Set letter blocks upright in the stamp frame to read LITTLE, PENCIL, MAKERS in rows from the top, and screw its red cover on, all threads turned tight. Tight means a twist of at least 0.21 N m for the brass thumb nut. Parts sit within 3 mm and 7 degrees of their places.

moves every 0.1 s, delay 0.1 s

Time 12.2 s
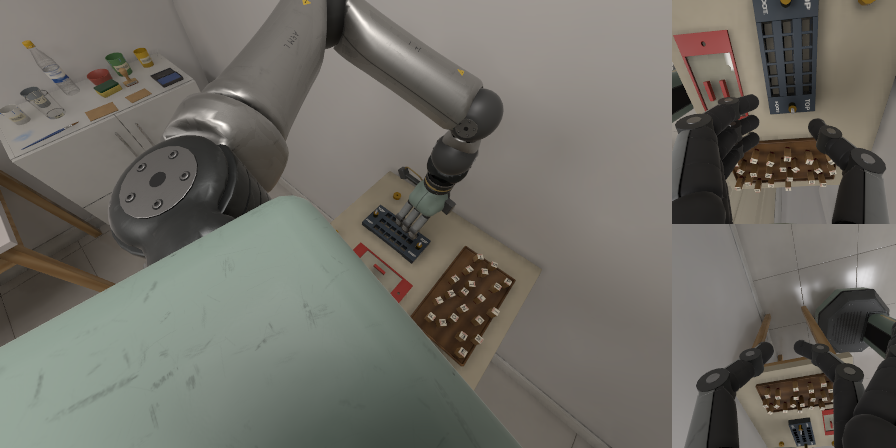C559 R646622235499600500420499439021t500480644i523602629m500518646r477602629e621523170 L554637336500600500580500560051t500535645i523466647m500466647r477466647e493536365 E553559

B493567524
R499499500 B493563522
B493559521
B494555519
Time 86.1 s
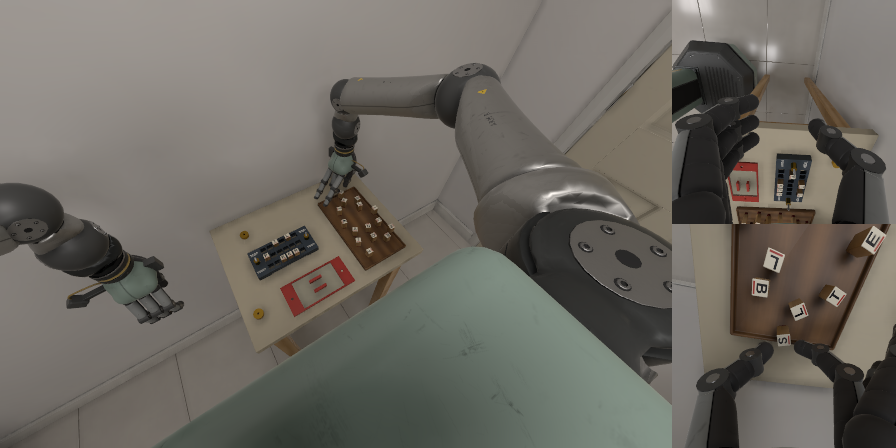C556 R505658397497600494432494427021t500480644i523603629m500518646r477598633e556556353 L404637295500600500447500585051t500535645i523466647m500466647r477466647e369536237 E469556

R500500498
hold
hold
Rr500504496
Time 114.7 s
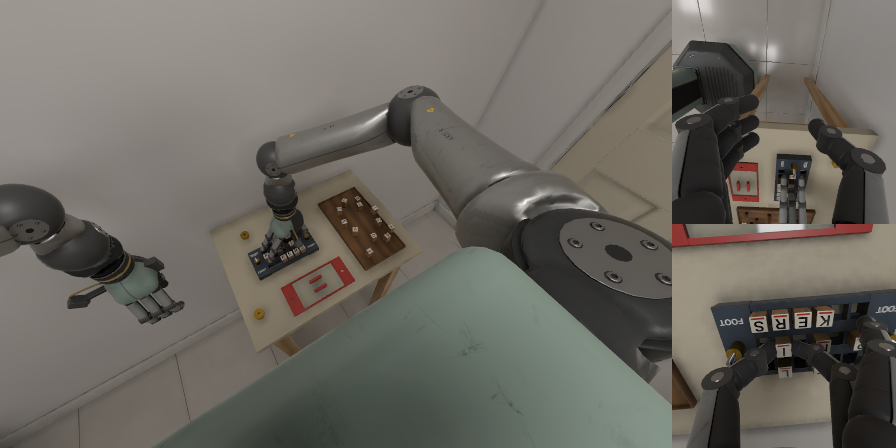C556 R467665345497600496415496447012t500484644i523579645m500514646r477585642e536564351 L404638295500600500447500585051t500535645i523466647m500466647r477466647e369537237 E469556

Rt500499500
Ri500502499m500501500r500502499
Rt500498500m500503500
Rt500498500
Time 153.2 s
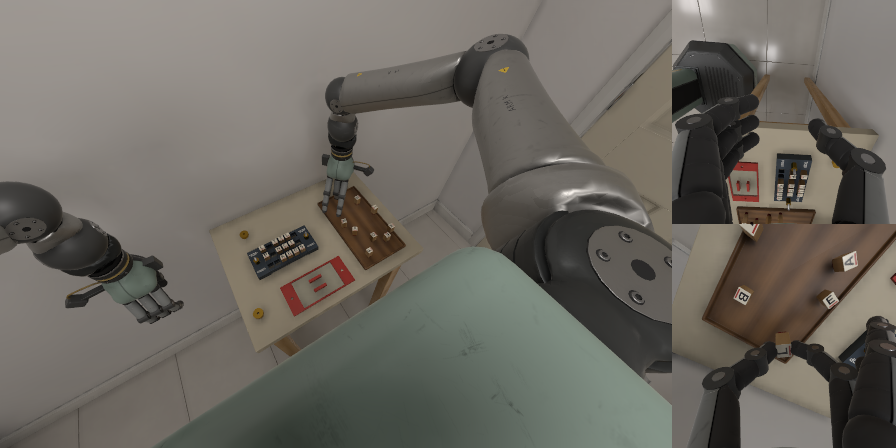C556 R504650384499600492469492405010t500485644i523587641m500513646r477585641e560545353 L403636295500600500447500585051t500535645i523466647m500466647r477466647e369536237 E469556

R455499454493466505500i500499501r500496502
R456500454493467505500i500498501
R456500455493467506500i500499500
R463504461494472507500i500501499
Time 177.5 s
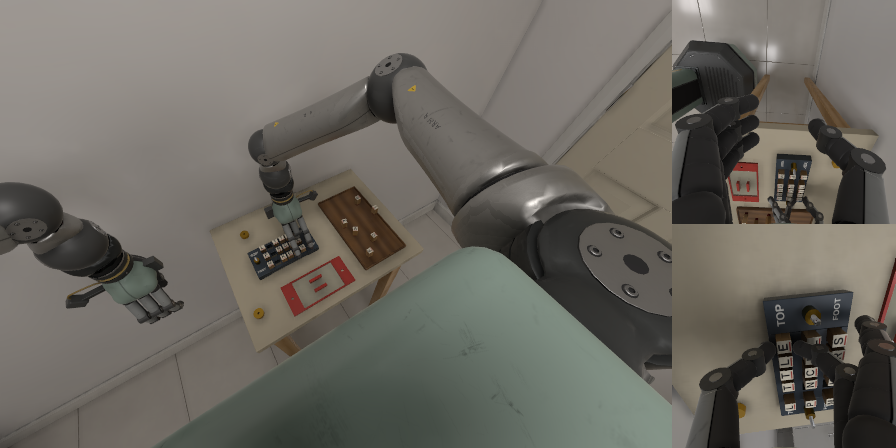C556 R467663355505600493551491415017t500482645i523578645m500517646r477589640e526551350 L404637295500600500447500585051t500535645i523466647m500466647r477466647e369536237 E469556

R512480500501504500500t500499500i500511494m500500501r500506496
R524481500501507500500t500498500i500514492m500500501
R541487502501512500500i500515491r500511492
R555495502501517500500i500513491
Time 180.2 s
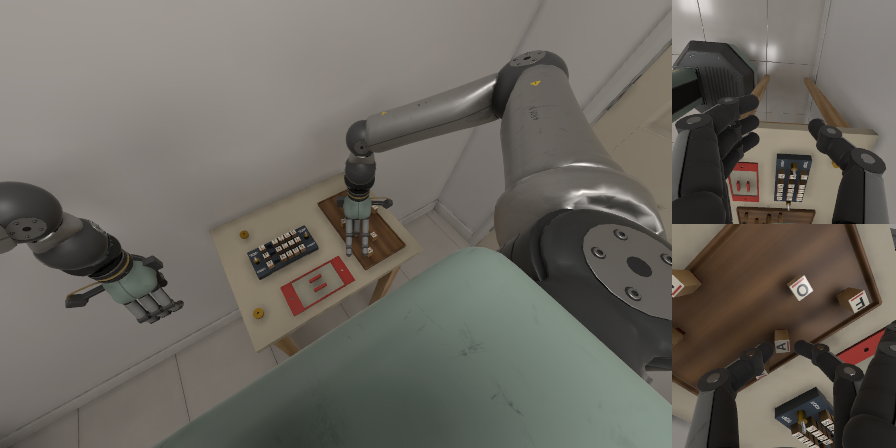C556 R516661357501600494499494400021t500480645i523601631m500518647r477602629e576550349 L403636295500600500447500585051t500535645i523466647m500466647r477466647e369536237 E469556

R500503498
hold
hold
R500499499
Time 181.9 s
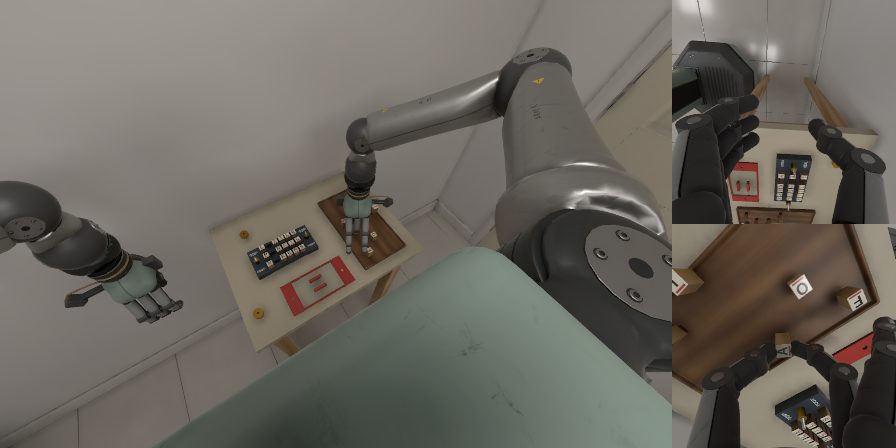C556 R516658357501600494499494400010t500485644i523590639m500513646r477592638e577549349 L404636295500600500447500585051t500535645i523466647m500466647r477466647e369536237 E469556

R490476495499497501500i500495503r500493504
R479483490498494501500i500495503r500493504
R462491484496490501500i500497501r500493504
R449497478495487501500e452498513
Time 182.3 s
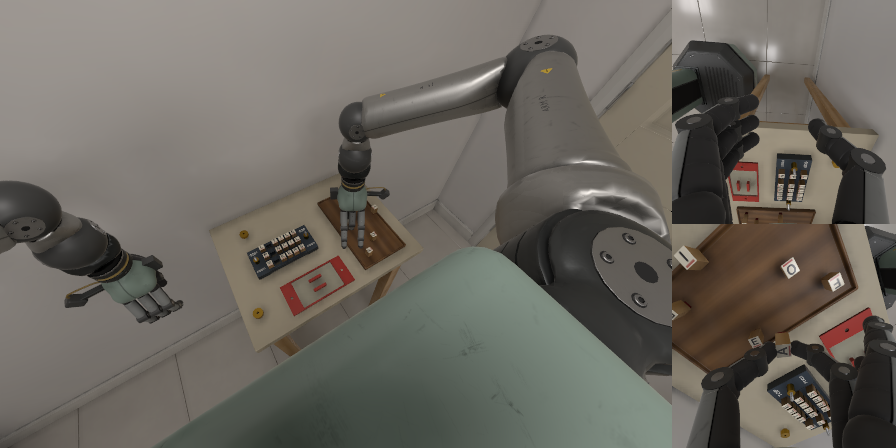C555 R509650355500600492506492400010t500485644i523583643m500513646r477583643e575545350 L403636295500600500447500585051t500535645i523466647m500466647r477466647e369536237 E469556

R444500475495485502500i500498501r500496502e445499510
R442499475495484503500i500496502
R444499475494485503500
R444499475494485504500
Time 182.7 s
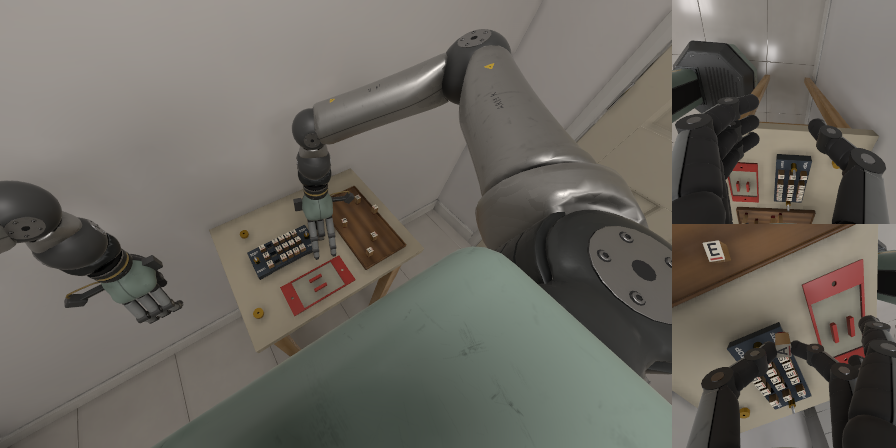C556 R485649344500599484528484405010t500485644i523580644m500513646r477579645e554545353 L404636295500600500447500585051t500535645i523466647m500466647r477466647e369536237 E469556

R446500476495485504500
R447501477495486504500
R460508482496490504500e460506493
R475514489497493503500e472509494
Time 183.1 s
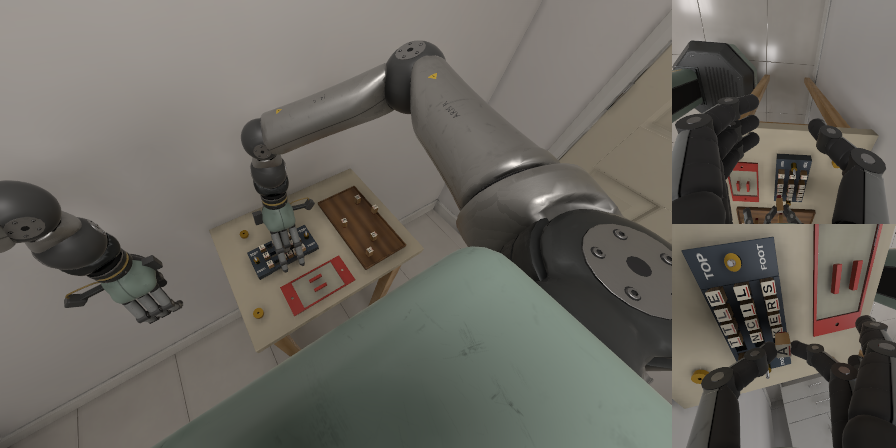C556 R464650336500597476546479414010t500485644i523579645m500513646r477579645e532548352 L404636295500600500447500585051t500535645i523466647m500466647r477466647e369536237 E469556

R490516495
R499514498
R502509500
R502506500
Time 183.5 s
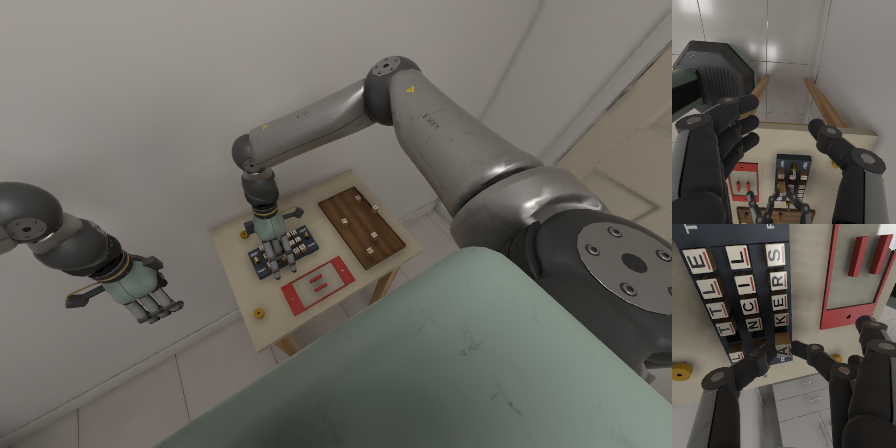C556 R457657333499596474552478418010t500485644i523579645m500513646r477578645e524552350 L404637295500600500447500585051t500535645i523466647m500466647r477466647e369536237 E469556

R501502500
hold
hold
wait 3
R502499500
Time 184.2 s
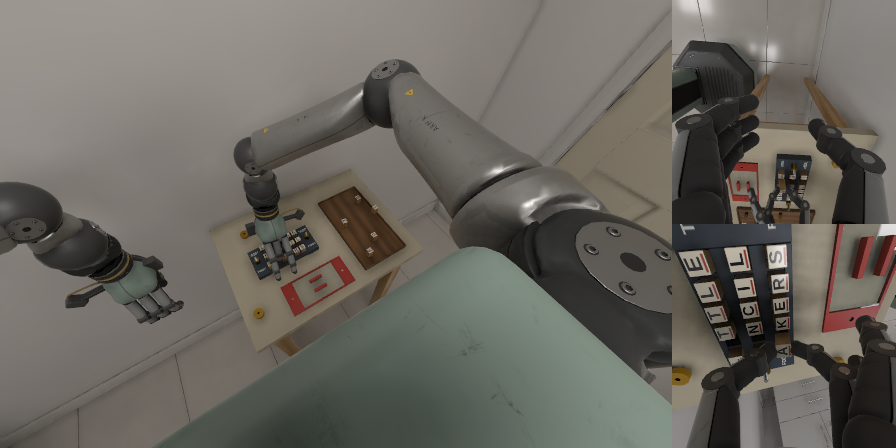C556 R458658333499597474552478417010t500485644i523579645m500513646r477578645e524553350 L404637295500600500447500585051t500535645i523466647m500466647r477466647e369536237 E469556

R503499500
hold
R501499499
hold
R501500499
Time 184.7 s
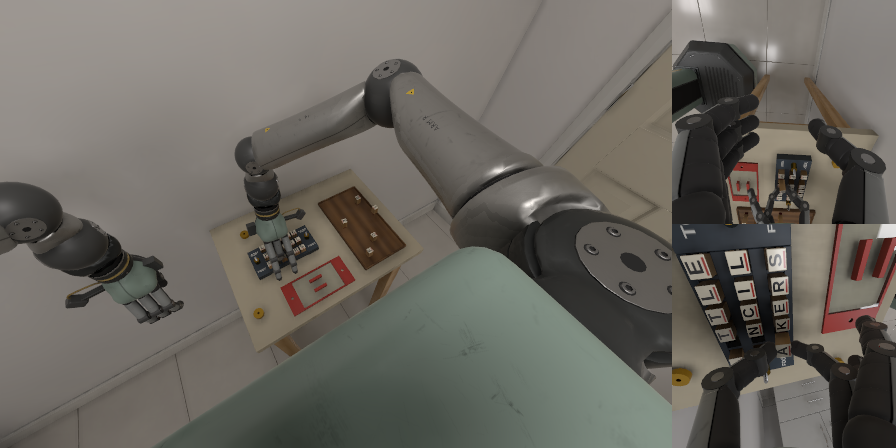C556 R458658333499597474552478417010t500485644i523579645m500513646r477578645e525553350 L404637295500600500447500585051t500535645i523466647m500466647r477466647e369536237 E469556

R501504498
R500508497
R500507497
R500504498
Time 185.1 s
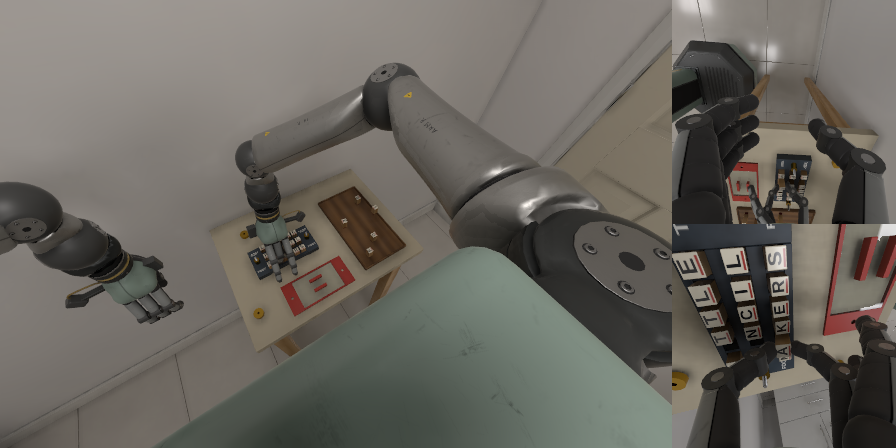C555 R458661332499597474552478417010t500485644i523579645m500513646r477578645e524554350 L404637295500600500447500585051t500535645i523466647m500466647r477466647e369536237 E469556

R501502500500500500500
R502500502
R502500502
R501500500501500500500
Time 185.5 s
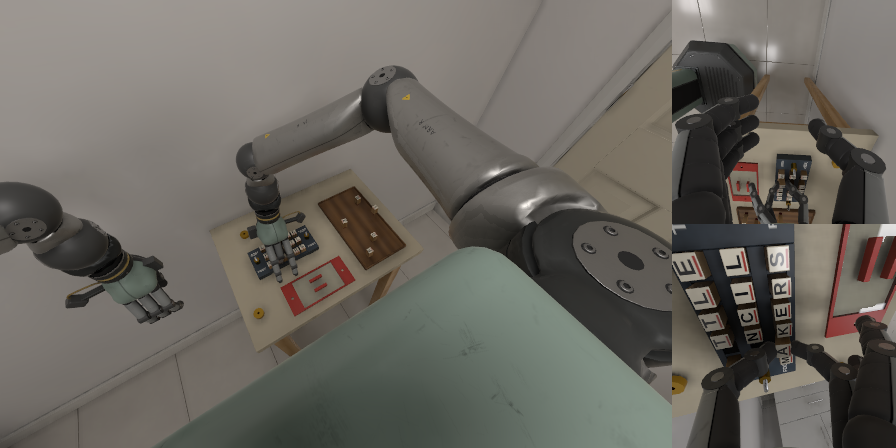C555 R458662333499596474552478418010t500485644i523579645m500513646r477578645e524555350 L404637295500600500447500585051t500535645i523466647m500466647r477466647e369536237 E469556

R501500497507500498500
R500500495513500497500
R500500494514500497500
R500500495512500498500
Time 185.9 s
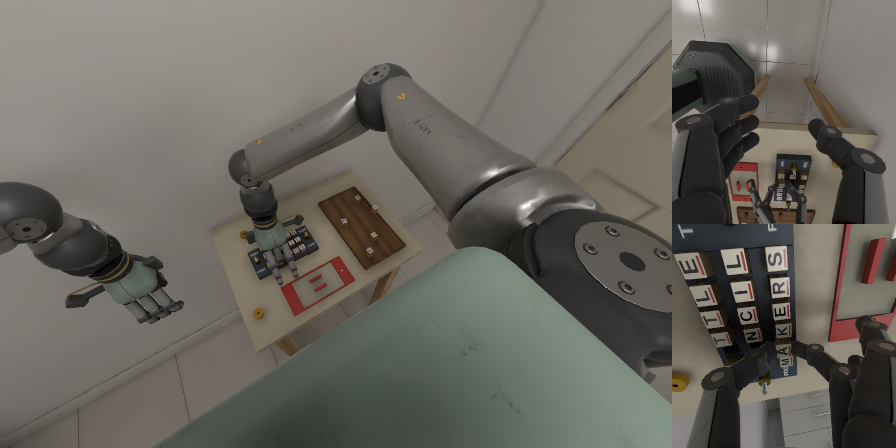C556 R458662332501599483552485416010t500485644i523579645m500513646r477578645e521554349 L404637295500600500447500585051t500535645i523466647m500466647r477466647e369536237 E469556

R500500496507500499500
R501501498
R501503499501500499500
R500504499
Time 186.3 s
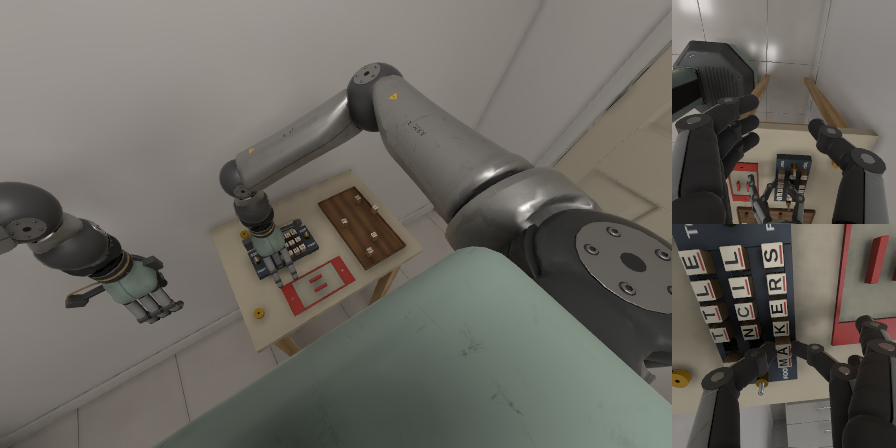C555 R458663331504600495551493414010t500485644i523579645m500513646r477578645e517553348 L404637295500600500447500585051t500535645i523466647m500466647r477466647e369536237 E469556

R500502499
hold
R501500499
hold
hold
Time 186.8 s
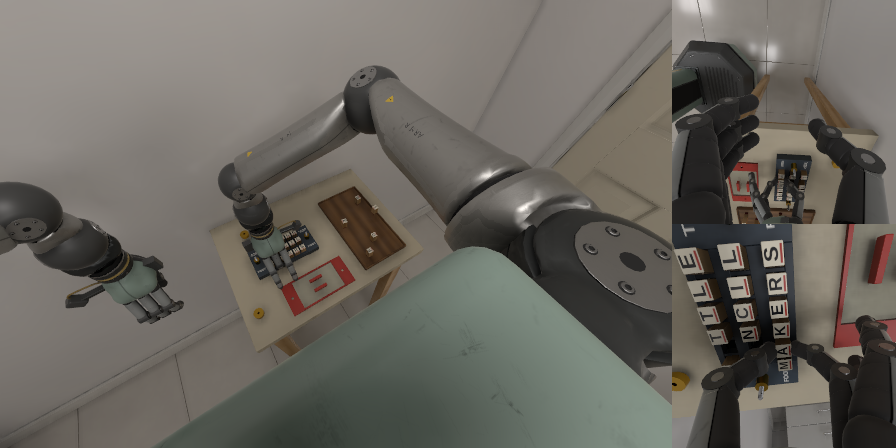C555 R457664331504600495551494414010t500485644i523579645m500513646r477578645e516554347 L404637295500600500447500585051t500535645i523466647m500466647r477466647e369536237 E469556

hold
R501499499t500506498m500491497
Rt500499500m500499500
Rm500501500
hold
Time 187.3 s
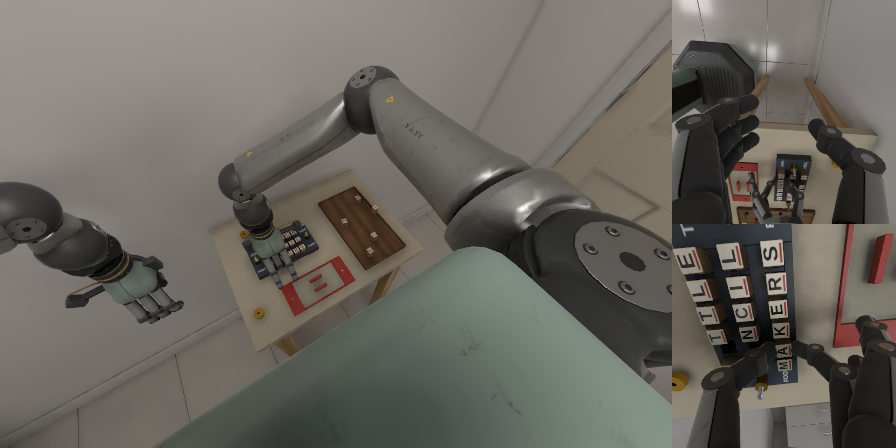C555 R458664331504600495551494415012t500484644i523579645m500514646r477578645e516554347 L404637295500600500447500585051t500535645i523466647m500466647r477466647e369536237 E469556

Rt500499500m500500499
Rm500501500
Rt500498500m500502500
hold
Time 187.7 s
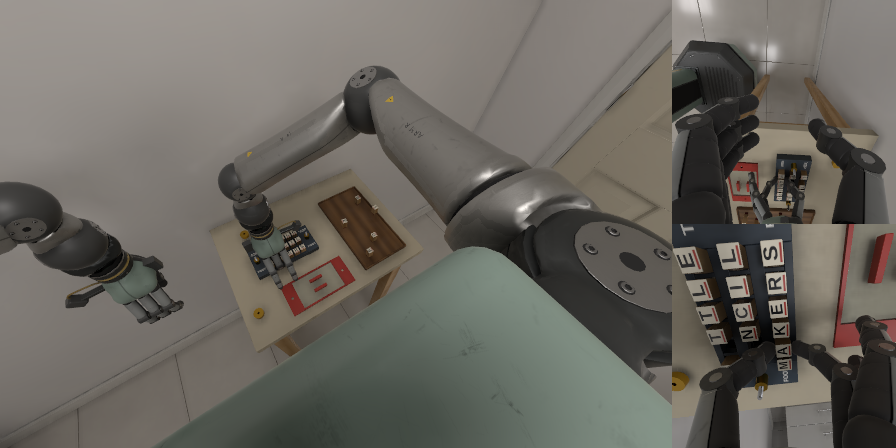C555 R457664331504600495551494415015t500482644i523579645m500515646r477578645e516554347 L404637295500600500447500585051t500535645i523466647m500466647r477466647e369536237 E469556

Ri500503499m500502500r500503499
Ri500513493m500502500r500513493
R501494500t500499500i500517489r500514492
R501485500i500515490r500513492
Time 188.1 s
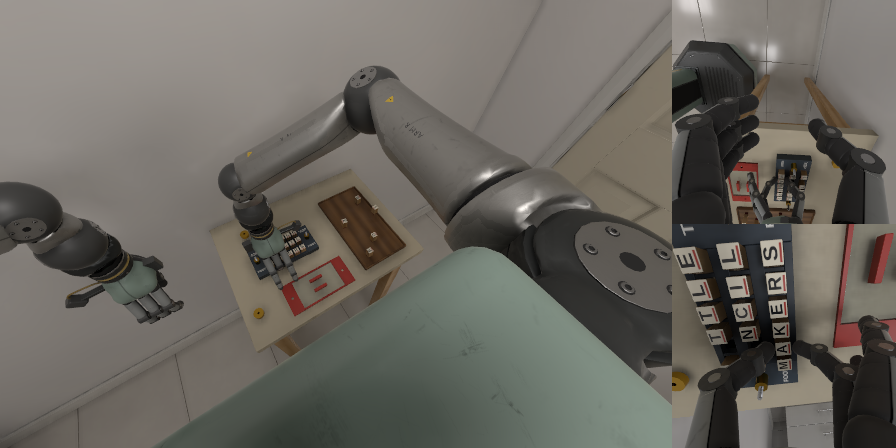C555 R457664331504600495551494415019t500481644i523583643m500517646r477583643e516554347 L404637295500600500447500585051t500535645i523466647m500466647r477466647e369536237 E469556

R506478503500505500500i500511492m500501500r500511492
R514477508501513500500i500508494r500509493
R527483517501526500500i500505496r500505496
R540492526501539500500r500504496e546498512
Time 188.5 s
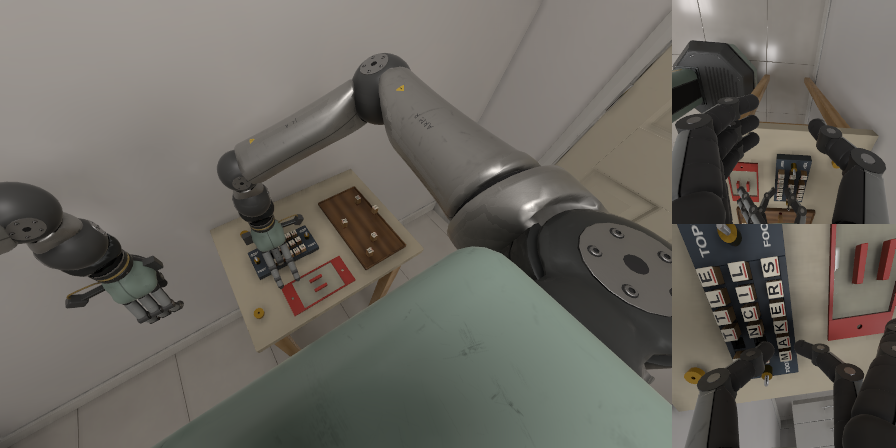C555 R460656332504600495543494410020t500480645i523600632m500518646r477598633e521550349 L404637295500600500447500585051t500535645i523466647m500466647r477466647e369536237 E469556

R548499531501546500500t500499500r500503497e554503510
R550499533501549501500i500501499r500503497e557504508
R550499532501550501500
R549500531500549500500
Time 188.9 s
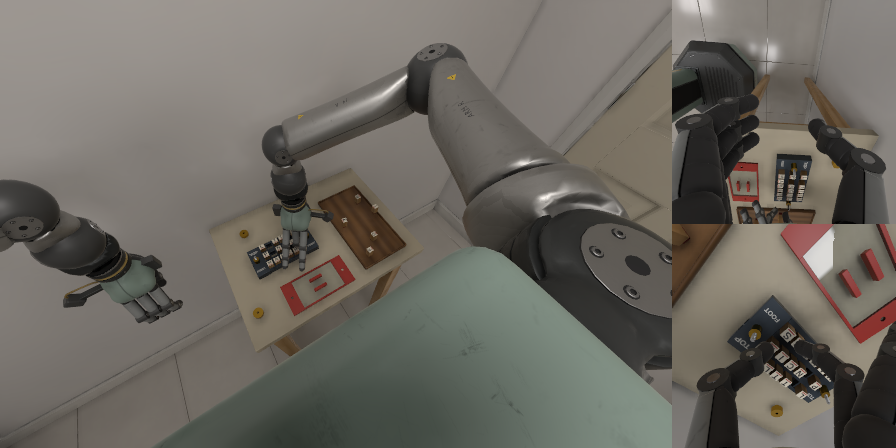C556 R479654345500600496479496402021t500480645i523602630m500519646r477599632e544549353 L404636295500600500447500585051t500535645i523466647m500466647r477466647e369536237 E469556

R549500532500549500500i500502498
R548499533500549501500r500504496
R542502527499542501500
R530507519499530501500e523503494
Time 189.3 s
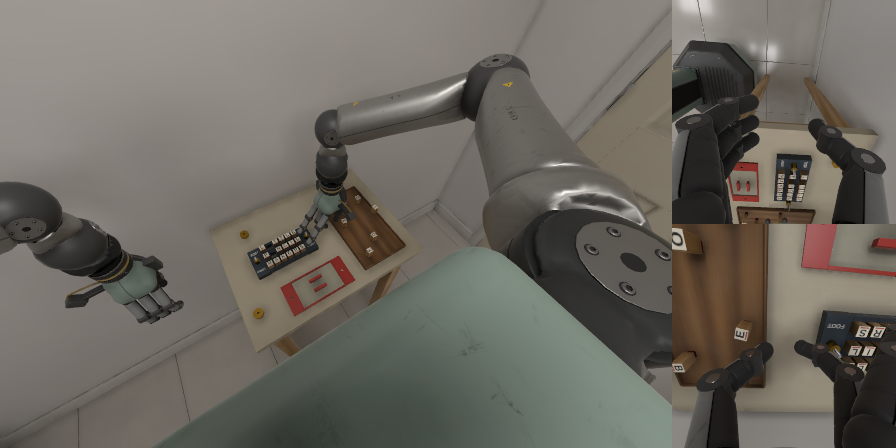C556 R499654359497600497418495442022t500479645i523601631m500519646r477600632e568552352 L404637295500600500447500585051t500535645i523466647m500466647r477466647e369536237 E469556

R516510509500516500500
R505507502
R500503499
R499500499500500500500
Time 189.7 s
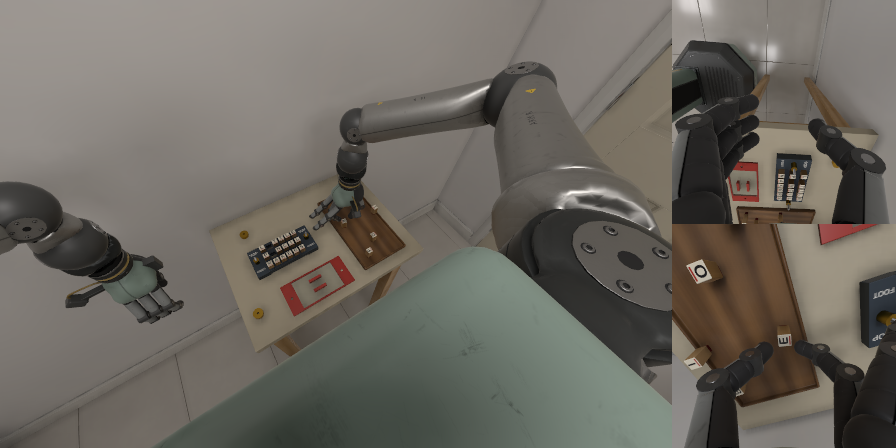C556 R508658365495600497405495469022t500479645i523601631m500519646r477600632e575554349 L403637295500600500447500585051t500535645i523466647m500466647r477466647e369536237 E469556

hold
hold
hold
hold
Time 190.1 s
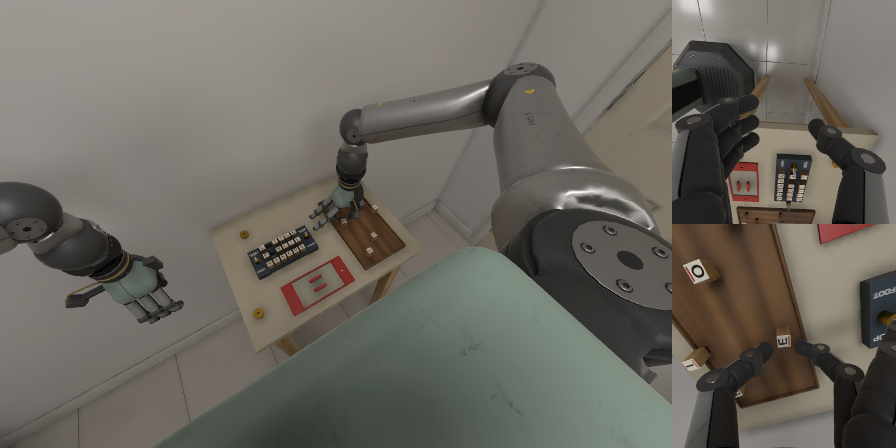C556 R508658365495600497405494469022t500479645i523601631m500519646r477600632e575554350 L404637295500600500447500585051t500535645i523466647m500466647r477466647e369536237 E469556

R499499498
hold
hold
R500499499
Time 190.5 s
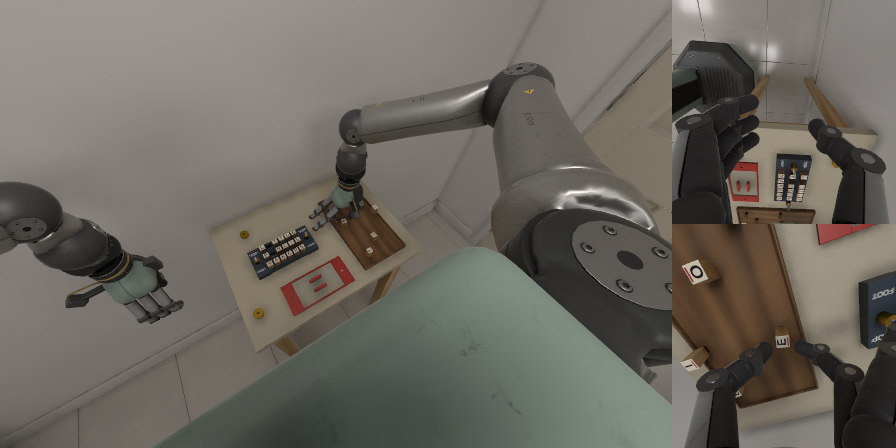C556 R507658365495600497405495469022t500479645i523601631m500519646r477600632e575554350 L404637295500600500447500585051t500535645i523466647m500466647r477466647e369536237 E469556

hold
R500500499
R500506499
R500511499
R501511499
R501507499
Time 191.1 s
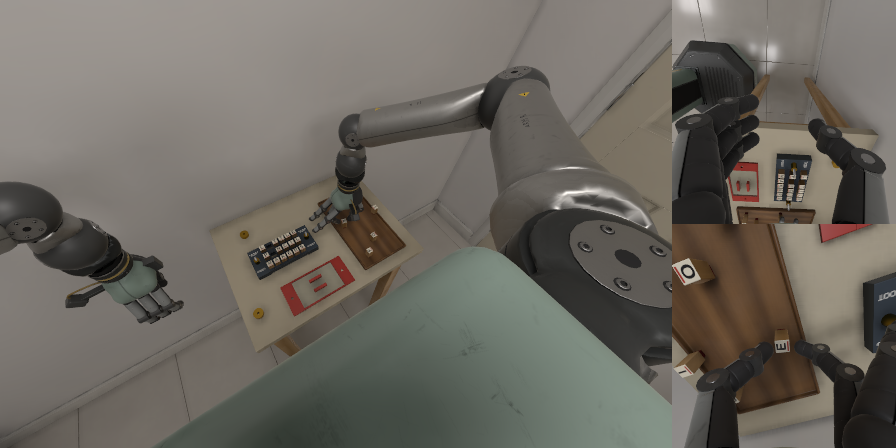C556 R507662365495600497405495469022t500479645i523601631m500519646r477600632e574555350 L404637295500600500447500585051t500535645i523466647m500466647r477466647e369536237 E469556

R500503499
R500500499
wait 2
Rt500503500i500502498m500497500r500503498
Rt500504500m500495500
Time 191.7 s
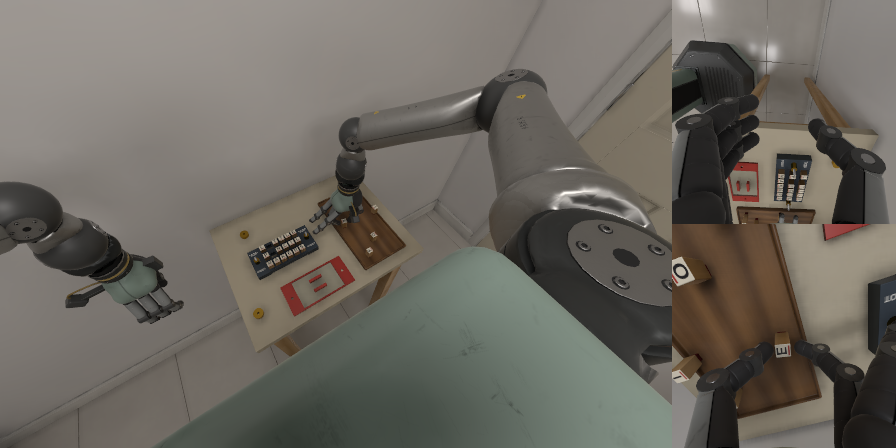C556 R507663365495600497405495469022t500479645i523601631m500519646r477600632e574557350 L404637295500600500447500585051t500535645i523466647m500466647r477466647e369536237 E469556

hold
Rt500504500i500502498m500495500
Rt500504500m500495500
Rt500502499m500496498
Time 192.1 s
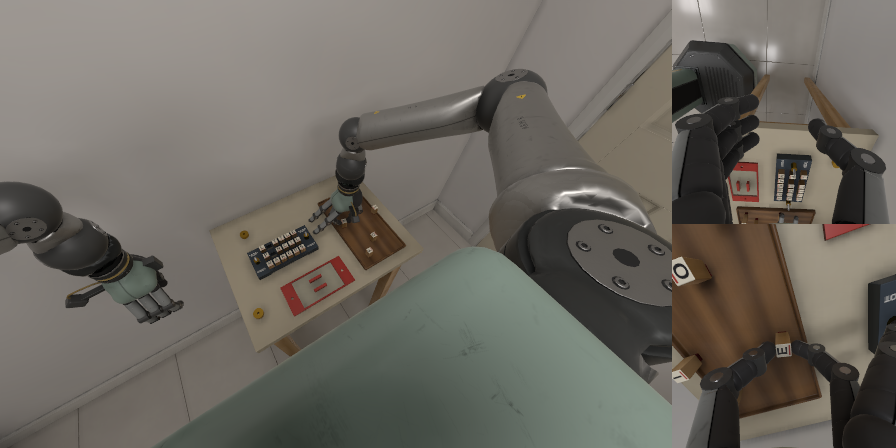C556 R507663365495600497405495469014t500483645i523601631m500515647r477602629e574556350 L404637295500600500447500585051t500535645i523466647m500466647r477466647e369536237 E469556

Rt500506497i500499500m500489495r500496503
Rt500510496i500497503m500483492r500494505
R500496499t500512495i500494505m500482492r500494505
R500489499i500494504r500494505
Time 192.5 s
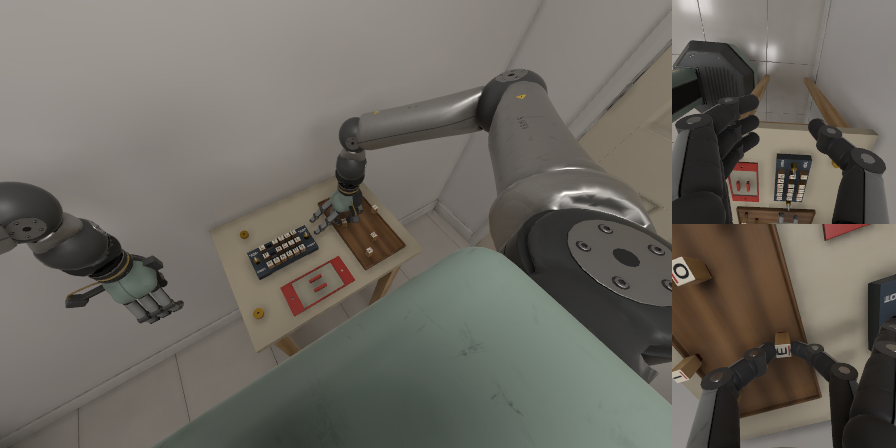C556 R507663365495600497405495469011t500484644i523597634m500513646r477599632e574556350 L404637295500600500447500585051t500535645i523466647m500466647r477466647e369536237 E469556

R500480499i500494504r500494505
R500474499i500495503r500493505
R495475497500495500500i500493504r500493504
R486479493499487500500i500493504r500494504
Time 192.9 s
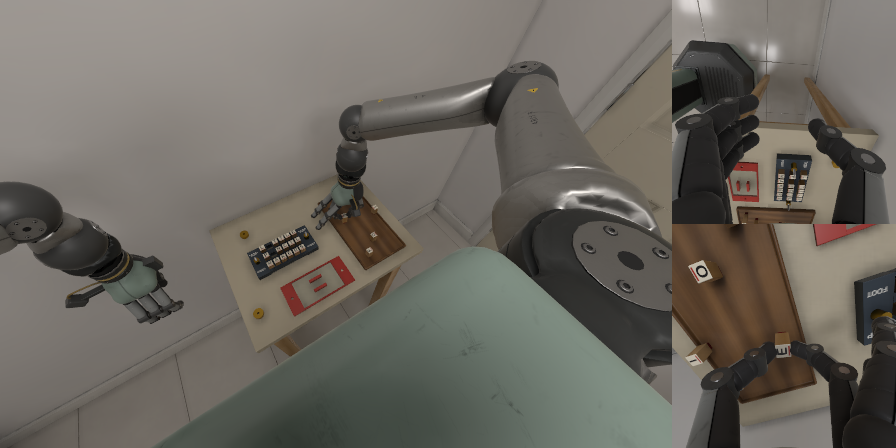C556 R507654365495600497405494468011t500484644i523590639m500512646r477591639e575553349 L404637295500600500447500585051t500535645i523466647m500466647r477466647e369536237 E469556

R473487486498474500500i500493504r500494504
R458494480497460501500i500494503r500494504e457493510
R449498476496453503500i500495502r500497502e448494509
R447499475495451504500e445497507
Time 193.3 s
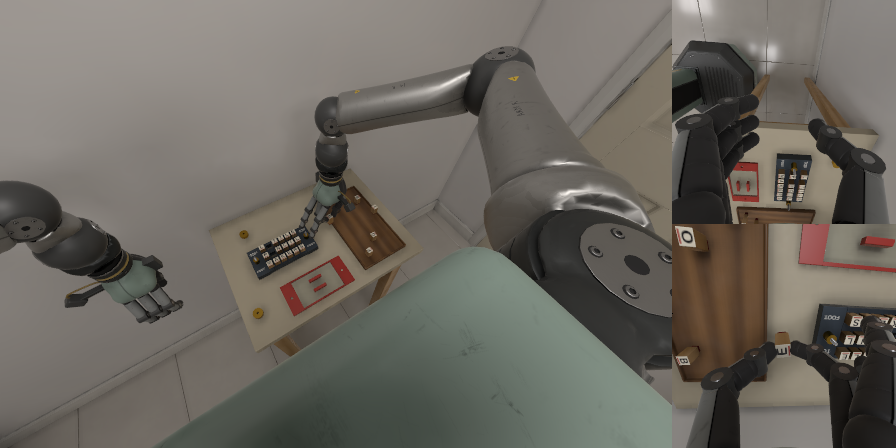C555 R496650360496600492423492436011t500484644i523582643m500512646r477585643e565550352 L403636295500600500447500585051t500535645i523466647m500466647r477466647e369536237 E469556

R449500473495450505500i500497501r500501499e444497503
R450500474496451507500
R448498475495451509500
R450500475495452509500r500499501
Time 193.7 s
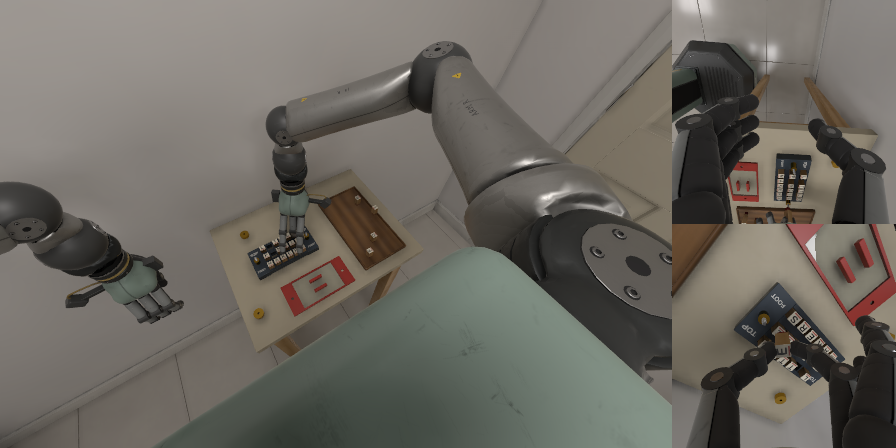C556 R473650349497598483488482402011t500484644i523578645m500512646r477584643e542549353 L404637295500600500447500585051t500535645i523466647m500466647r477466647e369536237 E469556

R457504478496459509500
R471512485497472507500
R486516492498484504500r500502499
R496515496
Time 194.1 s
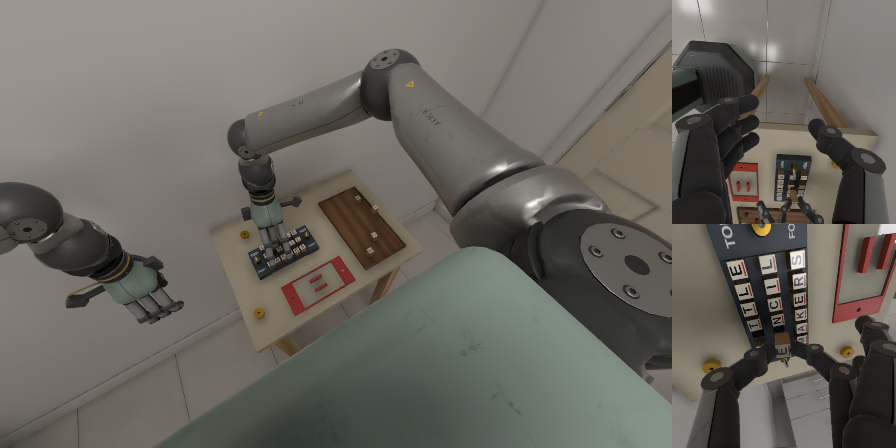C555 R455652340499597475547478414011t500484644i523578645m500512646r477583644e523550350 L404637295500600500447500585051t500535645i523466647m500466647r477466647e370536237 E469556

R500511499r500504497
R501507500
R501504500
hold
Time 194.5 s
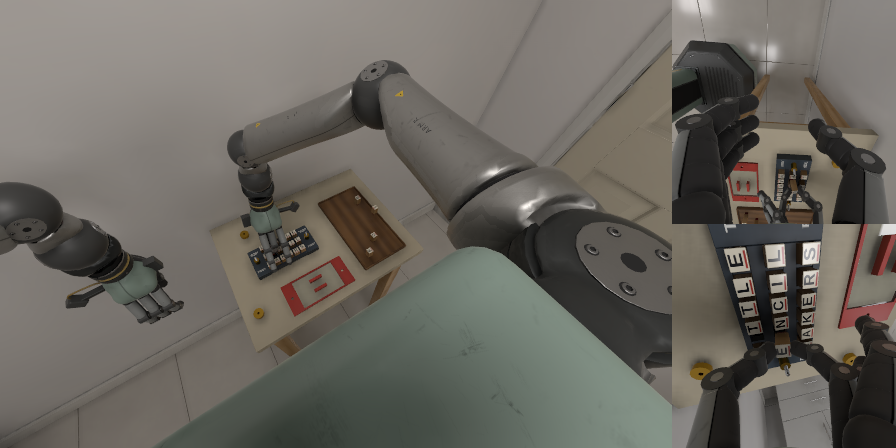C556 R453658339499596474552478417011t500484644i523578645m500512646r477585643e520553348 L404637295500600500447500585051t500535645i523466647m500466647r477466647e369536237 E469556

hold
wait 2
R502499500
R503499500
hold
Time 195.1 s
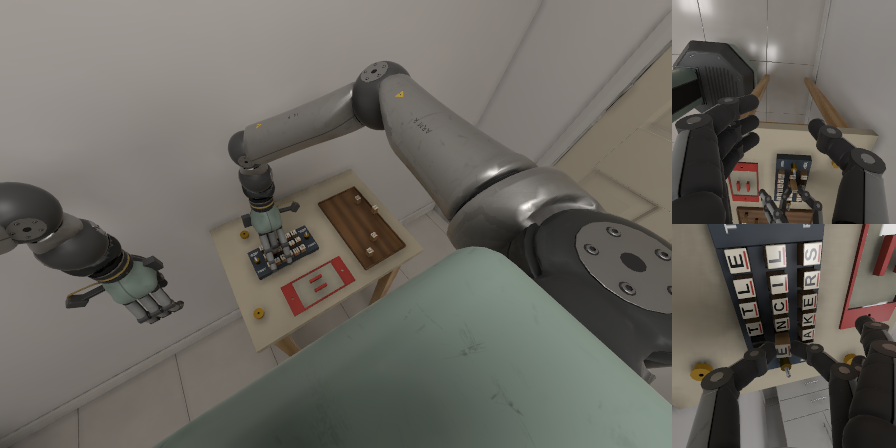C555 R454658339498597474552478417011t500484644i523578645m500512646r477583644e520553349 L404637295500600500447500585051t500535645i523466647m500466647r477466647e369536237 E469556

hold
hold
R501504498501500500500
R500508497
R500507497
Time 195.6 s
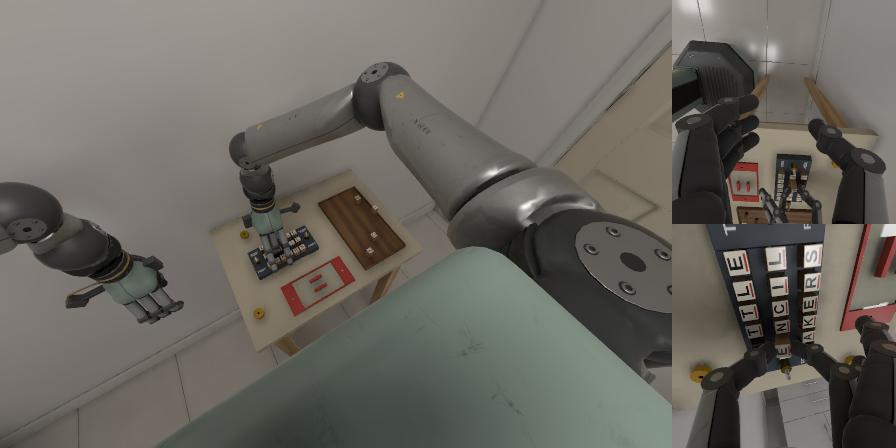C555 R454659339498597474552479417011t500484644i523578645m500512646r477583644e520553349 L404637295500600500447500585051t500535645i523466647m500466647r477466647e369536237 E469556

R501504499
R502502500
R502500502
hold
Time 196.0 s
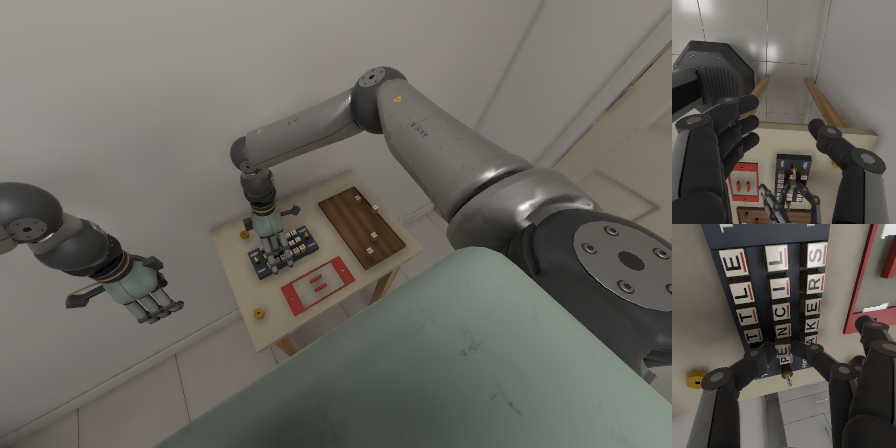C556 R454662339499597475552479417011t500484644i523578645m500512646r477583644e520555348 L404637295500600500447500585051t500535645i523466647m500466647r477466647e369536237 E469556

R501500500501500500500
R501500497507500499500
R500500495513500497500e488493496
R500500494514500497500e484490495
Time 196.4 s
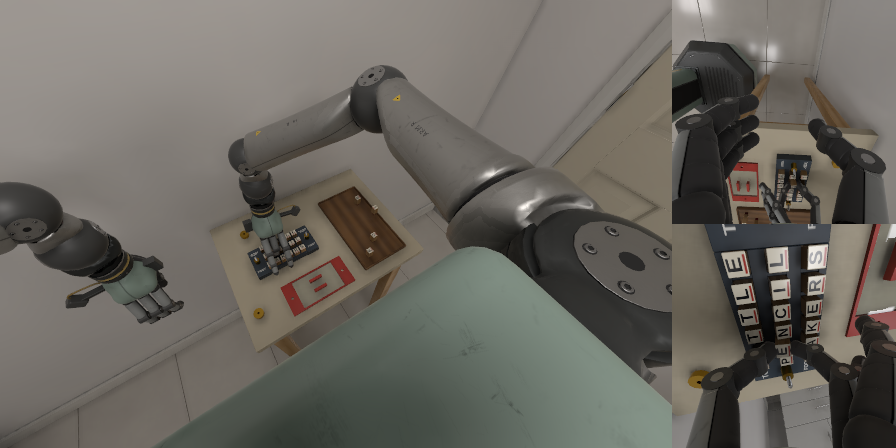C556 R454662339500598481552484416011t500484644i523578645m500512646r477583644e519554348 L404637295500600500447500585051t500535645i523466647m500466647r477466647e369536237 E469556

R500500495512500498500e487494495
R501501496507500499500
R501502498503500499500
hold
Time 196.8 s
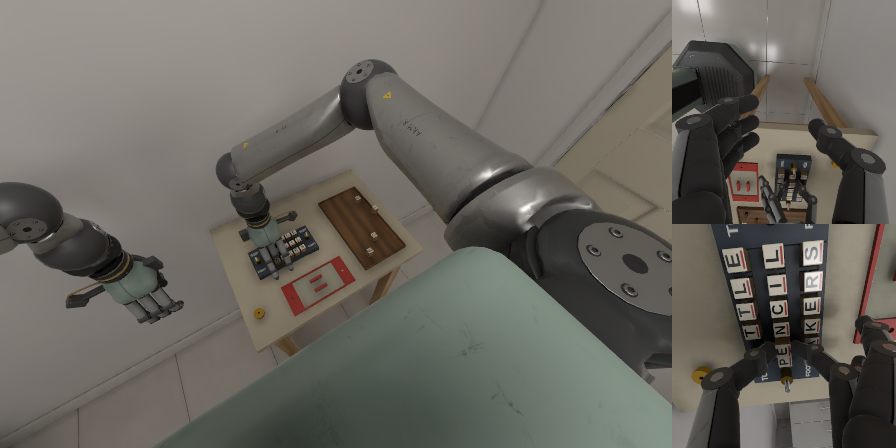C555 R454662338503600495551495414011t500484644i523578645m500512646r477583644e515552347 L404637295500600500447500585051t500535645i523466647m500466647r477466647e369536237 E469556

hold
hold
Rt500509497m500487495r500505497
Rt500503499m500495498r500502499
